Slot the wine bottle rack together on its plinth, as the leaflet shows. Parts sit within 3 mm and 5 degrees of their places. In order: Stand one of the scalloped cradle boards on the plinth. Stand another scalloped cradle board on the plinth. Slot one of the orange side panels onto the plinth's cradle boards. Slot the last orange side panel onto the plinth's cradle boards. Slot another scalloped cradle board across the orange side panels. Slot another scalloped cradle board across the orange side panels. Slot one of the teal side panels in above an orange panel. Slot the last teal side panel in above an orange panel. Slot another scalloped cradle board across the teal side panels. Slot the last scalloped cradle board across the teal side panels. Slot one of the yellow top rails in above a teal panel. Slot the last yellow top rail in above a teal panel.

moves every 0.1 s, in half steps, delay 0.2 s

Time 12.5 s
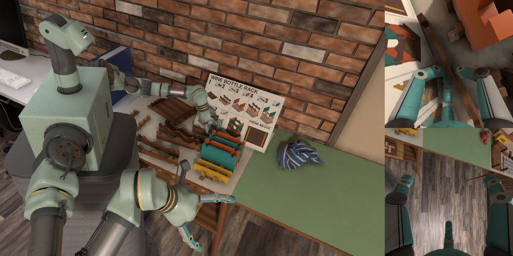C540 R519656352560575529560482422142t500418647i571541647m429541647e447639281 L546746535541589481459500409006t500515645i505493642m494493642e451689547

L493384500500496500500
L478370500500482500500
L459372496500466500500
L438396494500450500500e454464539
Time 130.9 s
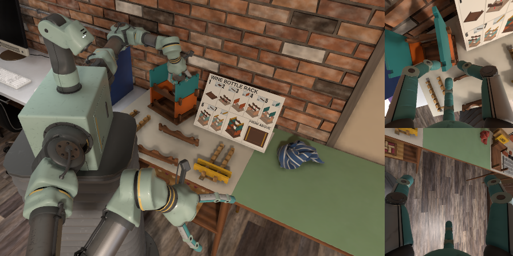C540 R519656352560575529560482422142t500418647i571541647m429541647e447638281 L497681555517589541593499464039t500528647i524486646m477486646e429632570

L448572377500430500500
L451574377499426502500
L451578380500424500500
L453582381500420500500
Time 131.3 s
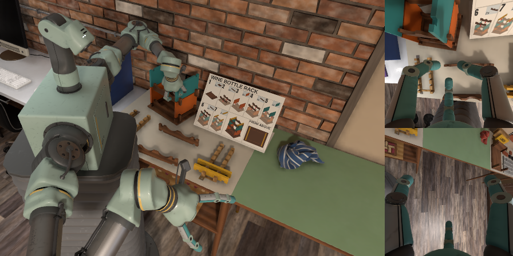C540 R519656352560575529560482422142t500418647i571541647m429541647e447639281 L489692536501589545600500498039t500528647i524486646m477486646e448628566

L455586382500418500500
L458588387497414501500
L461592391497412501500
L463594395498410499500
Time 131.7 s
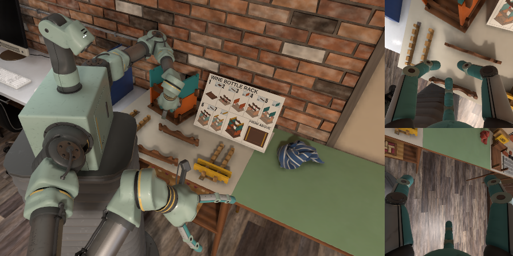C540 R519656352560575529560482422142t500418647i571541647m429541647e447639281 L482704518483589542593500538039t500528647i524486646m477486646e469637557

L464598400500414500500
L466600411500422500500
L472596428500436500500
L479582452498456499500
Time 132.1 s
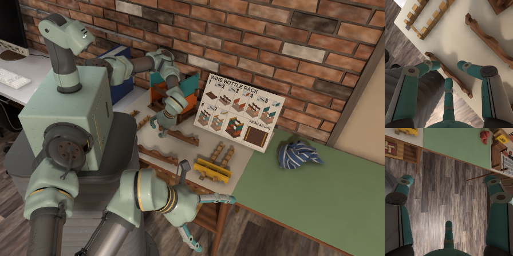C540 R519656352560575529560482422142t500418647i571541647m429541647e447639281 L476721499464589528562500579039t500528647i524486646m477486646e476660548

L488562472498474499500
hold
hold
hold
